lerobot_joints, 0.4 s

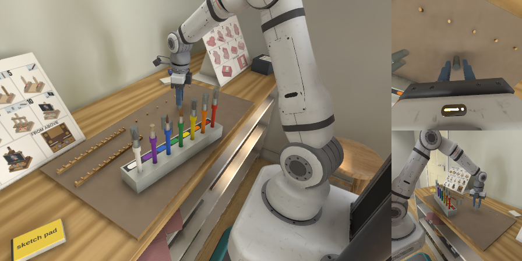R joints 19 26 102 0 52 -42, 555 -174 59, 0 0 -100, 39 -92 0, 29. Torso joints 345. Base. Camera 111 499 502, 38 -71 -59, -86 -50 5
{"j1.pos": 19.4, "j2.pos": 25.8, "j3.pos": 101.9, "j4.pos": 0.0, "j5.pos": 52.4, "j6.pos": -42.3, "grip.pos": 26, "t1.pos": 344.6, "forward.pos": 0.0, "left.pos": 0.0, "turn_left.pos": 0.0}

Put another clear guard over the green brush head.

{"j1.pos": 19.4, "j2.pos": 26.0, "j3.pos": 102.0, "j4.pos": -0.1, "j5.pos": 52.0, "j6.pos": -42.3, "grip.pos": 14, "t1.pos": 344.7, "forward.pos": 0.1, "left.pos": 0.0, "turn_left.pos": 0.0}
